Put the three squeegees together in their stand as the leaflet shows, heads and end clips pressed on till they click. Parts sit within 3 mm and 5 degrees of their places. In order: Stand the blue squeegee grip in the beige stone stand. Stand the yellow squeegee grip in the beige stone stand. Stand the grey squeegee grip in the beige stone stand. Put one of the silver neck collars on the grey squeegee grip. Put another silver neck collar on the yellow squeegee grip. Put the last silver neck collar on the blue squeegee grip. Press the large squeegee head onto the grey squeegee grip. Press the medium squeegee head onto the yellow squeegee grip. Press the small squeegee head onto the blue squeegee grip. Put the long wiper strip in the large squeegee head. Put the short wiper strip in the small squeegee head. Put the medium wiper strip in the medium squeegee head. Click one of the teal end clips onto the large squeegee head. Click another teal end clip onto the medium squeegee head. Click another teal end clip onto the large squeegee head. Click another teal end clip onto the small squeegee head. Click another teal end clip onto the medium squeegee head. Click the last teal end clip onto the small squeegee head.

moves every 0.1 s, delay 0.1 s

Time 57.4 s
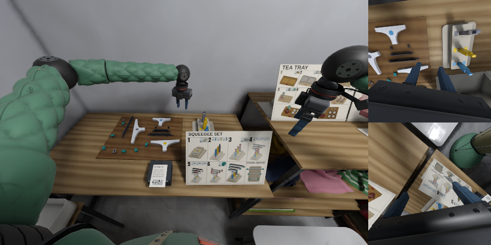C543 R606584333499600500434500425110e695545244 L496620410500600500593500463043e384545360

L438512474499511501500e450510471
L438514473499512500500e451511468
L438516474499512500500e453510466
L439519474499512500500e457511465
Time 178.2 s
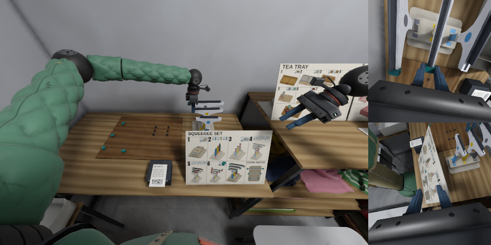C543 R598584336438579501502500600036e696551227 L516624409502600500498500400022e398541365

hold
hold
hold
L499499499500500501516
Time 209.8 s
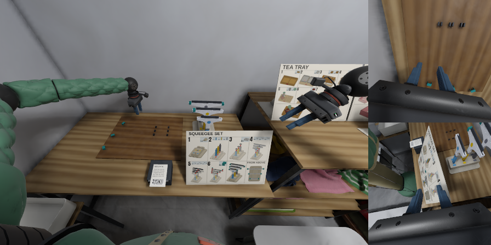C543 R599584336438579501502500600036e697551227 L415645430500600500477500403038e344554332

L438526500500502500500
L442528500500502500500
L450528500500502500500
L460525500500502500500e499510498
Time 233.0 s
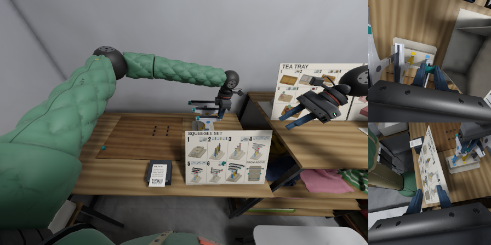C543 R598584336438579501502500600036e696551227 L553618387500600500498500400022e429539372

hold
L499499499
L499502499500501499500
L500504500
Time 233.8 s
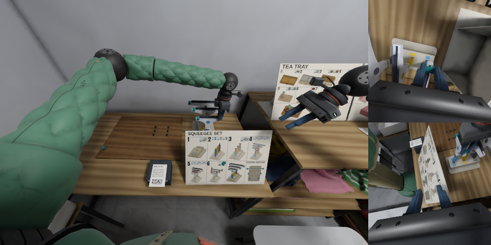C543 R598584336438579501502500600036e696551227 L554621387501600500497500400022e429541372

L499504499
L499503499501500501500
L500503499501500503500
L501503499500500505500
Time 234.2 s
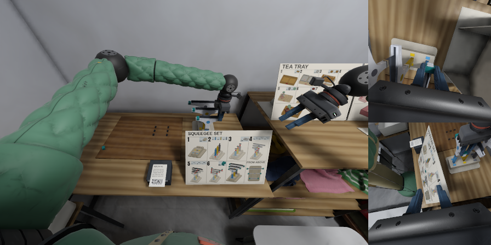C543 R598584336438579501502500600036e696551227 L554623387500600501497501400022e430542372

L502504499500500505500
L501504499500500505500
L500505499500500504500
L499505500500499503500e515503501
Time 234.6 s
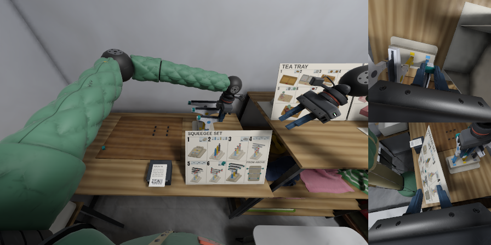C543 R598585336438579501502500600036e696551227 L555624387492600501497500400022e435542372

L497506500500499502500e510502500
L497506499500500501500e508504500
L497507499e507509501
L497499500e505504501
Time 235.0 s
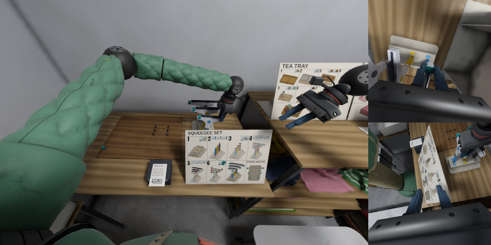C543 R598584336438579501502500600036e696551228 L555624388490599501497501400022e438540373

hold
hold
L498500498
hold
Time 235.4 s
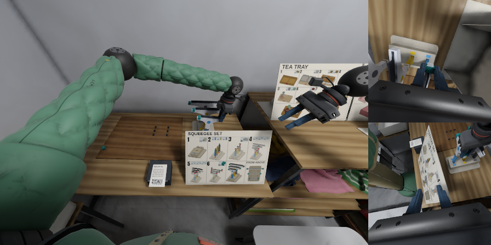C543 R598585336438579501502500600036e696551227 L555625388490600501497500400022e438540372

hold
hold
L498495499
L498488500
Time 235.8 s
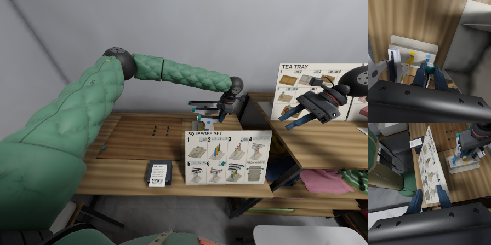C543 R598585336438579501502500600036e696551227 L555625387490599501497500400022e438540372

L501477503500500499500
L504467508
L506464518500500498500e510491499
L507468528500500497500e512492499
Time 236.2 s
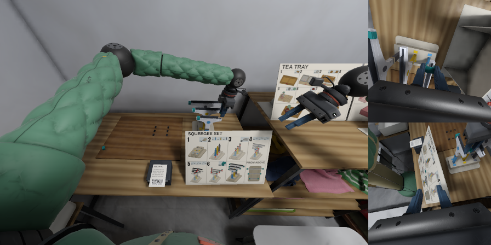C543 R598585336438579501502500600036e696551227 L556615390491600501497500400022e437537372

L507487533500500497500
L507506534500500497500
L505520526
L502524516501499498500
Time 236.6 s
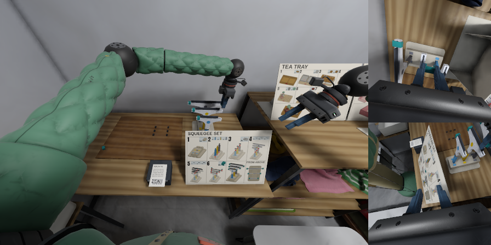C543 R598585336438579501502500600036e696551227 L560612404495600499497499400022e440537372

L500519507
L499510501e509510501
L499502499e508504500
hold
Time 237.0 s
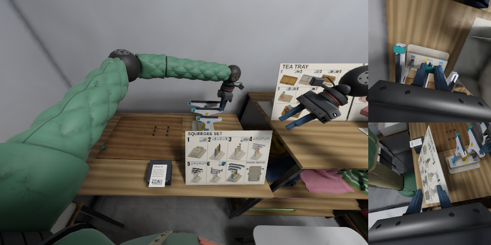C543 R598585336438579501502500600036e696551227 L560619407496600500498500400022e442542372

hold
hold
hold
L500501499500500499500
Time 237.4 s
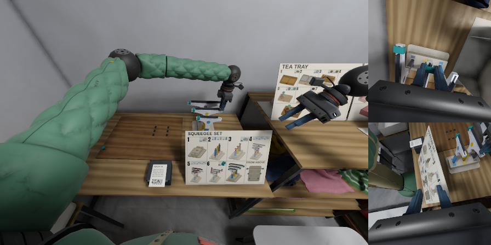C543 R598585336438579501502500600036e696551227 L560619408496600500498500400022e442542372

L501502499
L500503499
L499504499
L499504499
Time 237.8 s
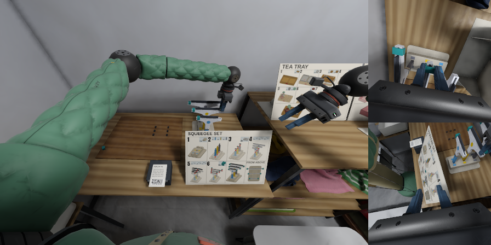C543 R598585336438579501502500600036e696551227 L561621408497600500498500400022e442543372

L499504499
L499504499
L498504499
L499503499500500501500
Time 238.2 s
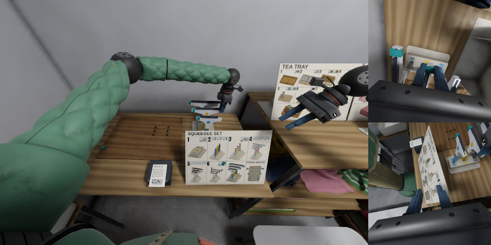C543 R598585336438579501502500600036e696551227 L561623408497600500498500400022e442544372

L500503499500500502500
L500504499500500503500
R499499499 L500504499500500503500
L499504499500500503500
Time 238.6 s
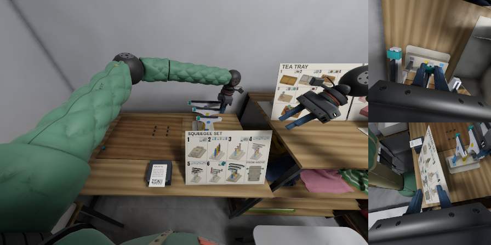C543 R598585336438579501502500600036e696551227 L562625408494600500498500400022e444545372

L499505499500500504500
L499506499500500504500
L499506499500500503500
L497506500500500502500
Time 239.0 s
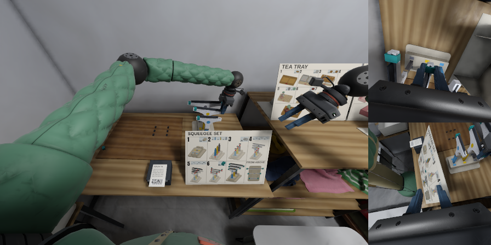C543 R598585336438579501502500600036e696551227 L562626408489599500498500400022e448545372

L497506500500500502500
L496507499
L496507499e511506500
L499498499500500500500e509506500
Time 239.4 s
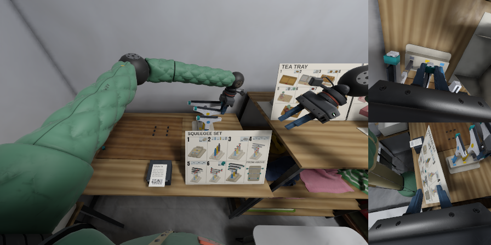C543 R597585336438579501502500600036e695551228 L563627408487599500498500400022e450545373

L499498499e508507500
hold
hold
hold
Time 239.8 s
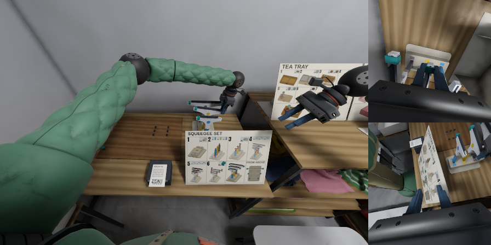C543 R597585336438579501502500600036e696551227 L563626408487599500498500400022e450545372

hold
L495498499500500497500
L493495499500500494500
L492493499500500492500
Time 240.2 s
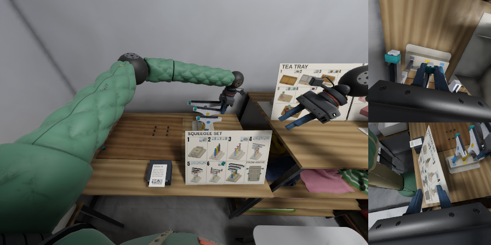C543 R597585336438579501502500600036e695551227 L562626408490599500498500400022e449545372

L493493499500500492500
L495494499500500494500
L497496499499500495500
hold
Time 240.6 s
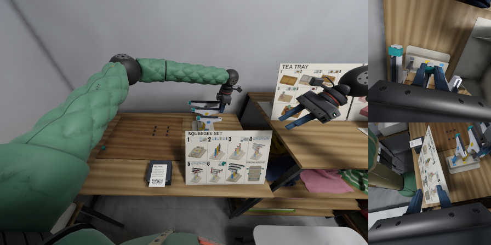C543 R598585336438579501502500600036e696551227 L560624408499600500498500400022e441546373

hold
L499499499
hold
L498499499500500499516
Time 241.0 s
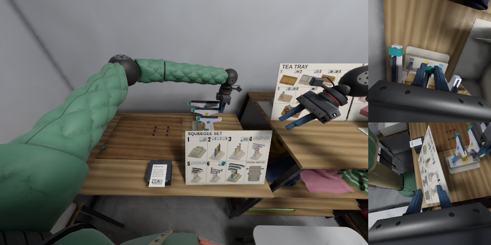C543 R598585336438579501502500600036e696551227 L560623408500600500497500400022e439546373

hold
L499499499
hold
L499498499
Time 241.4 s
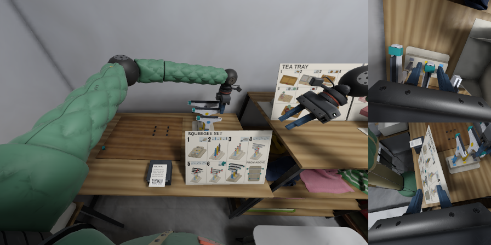C543 R598585336438579501502500600036e696551227 L560624408501600500497500400038e439547373

L499494499
L497488499501499500500
L491478498e499490499
L483471496500498500500e492487499
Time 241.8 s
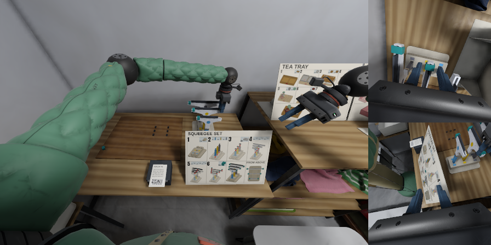C543 R598585336438579501502500600036e696551227 L559621407501600500498500400038e438545372

L471467493500497500500e479486498
L458469492500496500500e465486496
L445475490500496500500e452489493
L437484488499495500500e447494491
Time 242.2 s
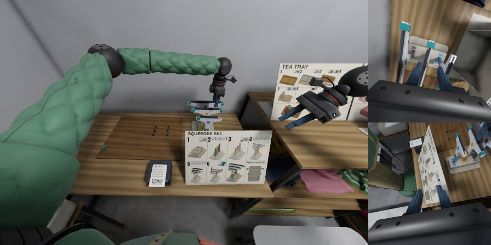C543 R597585336438579501502500600036e696551227 L545608405501600501503501400038e426537371

L433492487499495500500e443499488
L433498487499495500500e443501485
L433502487499495501500e445505483
L433504487500495501500e445506480
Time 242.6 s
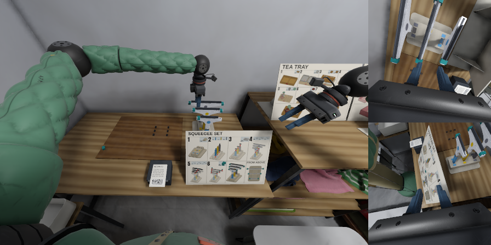C543 R598585336438579501502500600036e696551227 L518605400501600500510500401038e400534365

L431507486500495501500e443507476
L430508486499495500500e445508473
L432509487499495500500e448509471
L432511487500495500500e449510468
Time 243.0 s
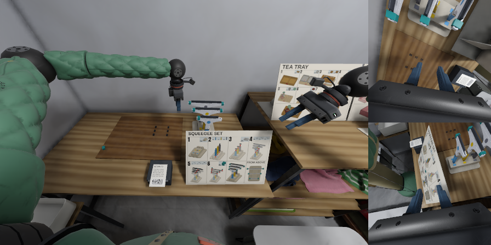C543 R598585336438579501502500600036e697551227 L490608395501600500518500402038e374536354

L432513487500495501500e449513465
L433514487499495501500e452513463
L435515487499495500500e457511462
L435515488500495500500
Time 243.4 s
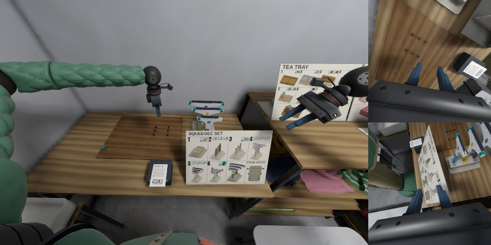C543 R599585336438579501502500600036e697551227 L461614390501600500525500403038e350540337

L434516487500495501500
L433518487500495501500
L435519488500495500500e468513456
L436520488500495500500e470511455
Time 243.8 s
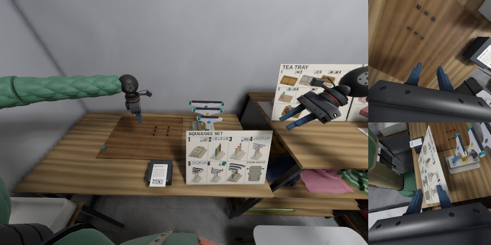C543 R599585336438579501502500600036e697551227 L433622385500600500532500405038e332546317

L437521488500495500500e475512457
L436523487500495501500
L438525488500495501500
L440526489500495500500
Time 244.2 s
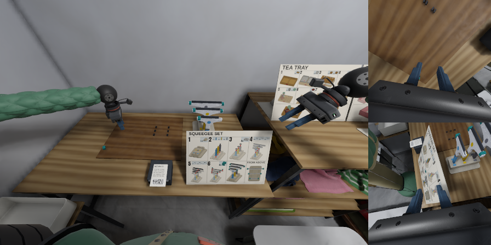C543 R599585337438579501502500600036e697551227 L407633380500600500539500408038e319552296

L440531488500495500500
L442534488500495500500
L448537490500495501500
L455540491500496501500
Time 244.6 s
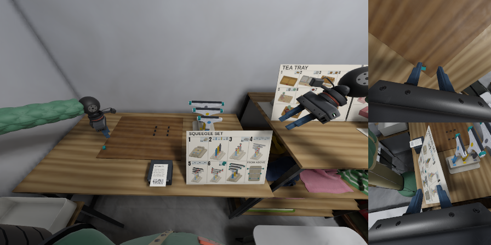C543 R599585337438579501502500600036e698551228 L384645376501600500545500411038e312557278

L467538494501497501500
L477534495501497500500
L489522497500498500500
L495513498
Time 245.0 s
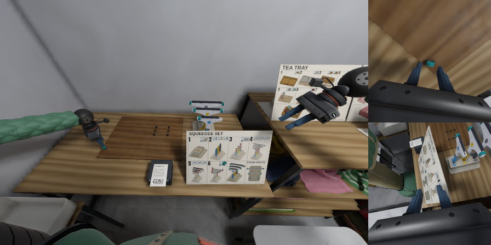C543 R599585337438579501502500600036e698551228 L368663374500600500550500413038e311559272

hold
hold
L501498499
hold
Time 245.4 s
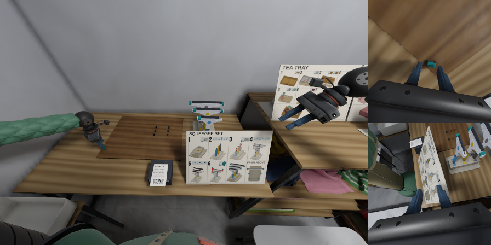C543 R599585337438579501502500600036e698551228 L368665374500600500550500414038e311560272

hold
L500499499
L501499499
hold
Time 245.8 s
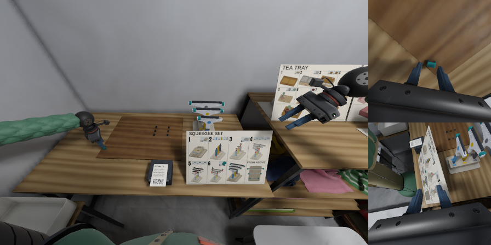C543 R599585337438579501502500600036e698551228 L368665374500600500550500414038e311560272

hold
L501498499
hold
hold
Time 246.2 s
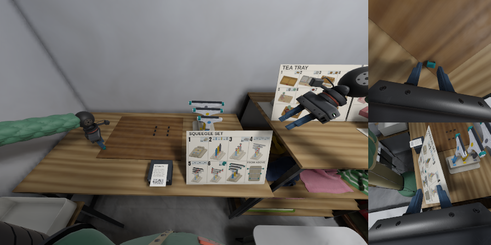C543 R599585337438579501502500600036e698551228 L368665374500600500550500414038e311560273

L500501499
L500504498
L500507497
L500510497501501500500
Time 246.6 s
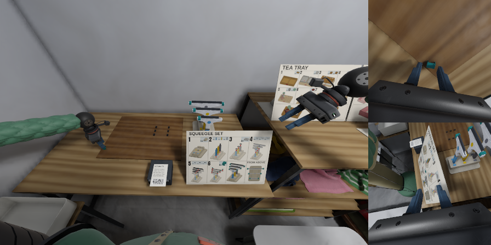C543 R599585337438579501502500600036e698551228 L368667373500600500550500414038e311560273

L500511498e502499511
L500511499
L500508500500500500500
L500506498
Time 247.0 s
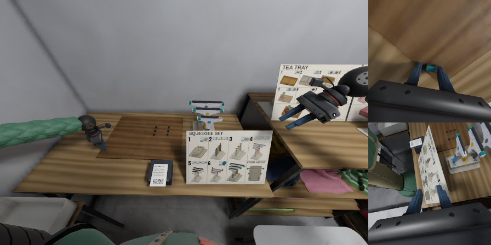C543 R599585337438579501502500600036e698551228 L368671373500600501549501413038e311560275

hold
hold
hold
hold
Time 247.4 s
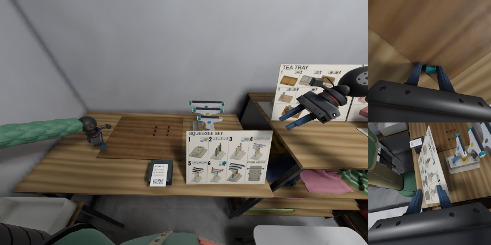C543 R599585337438579501502500600036e698551228 L368673373500600500549500413038e311560275

hold
hold
hold
L501498499500500500462
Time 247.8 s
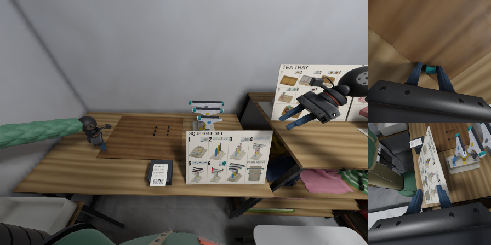C543 R599585337438579501502500600036e698551228 L368673373500600500549500413038e311560275

hold
hold
hold
hold
